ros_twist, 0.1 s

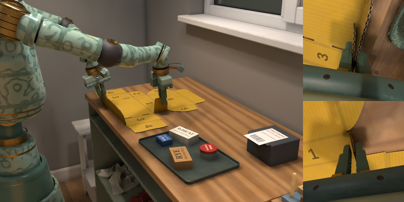R 606 -142 54, 9 6 -99, -1 -100 -7, 10. L 406 58 37, 24 -2 -97, -97 0 -24, 8. Base. Camera -20 -1463 605, 37 86 -35, 91 -41 -3

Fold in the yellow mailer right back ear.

right_twist: {linear: {x: -0.006, y: 0.004, z: 0.002}, angular: {x: -0.01, y: -0.04, z: -0.01}}
right_gripper: {position: 0.007}
left_twist: {linear: {x: 0.000, y: 0.000, z: 0.000}, angular: {x: 0.00, y: 0.00, z: 0.00}}
left_gripper: {position: 0.006}
cmd_vel: {linear: {x: 0.000, y: 0.000}, angular: {z: 0.00}}
